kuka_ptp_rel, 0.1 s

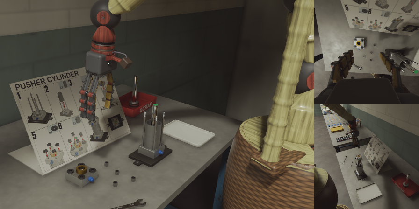R joints -53 16 24 92 -3 45 27, 394 467 229, 6 2 -100, 47 -88 1, 90. Torso joints 266. Base. Camera -470 909 641, 74 -56 -37, -58 -81 9

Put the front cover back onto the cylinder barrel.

PTP_REL {A1 -0.67, A2 2.68, A3 0.09, A4 -2.05, A5 0.42, A6 -0.14, A7 1.72}
